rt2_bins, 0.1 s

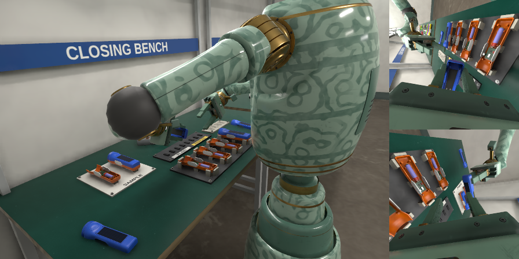R 377 25 150, 5 89 -46, 11 45 89, 56. L 385 165 146, -2 -88 -47, 0 47 -88, 36. Base. Camera -137 771 452, 56 -75 -35, -81 -58 -5

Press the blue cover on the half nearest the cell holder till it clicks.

0 131 130 130 140 126 131 125 126 119 130 114 128 129 190 128 128 128
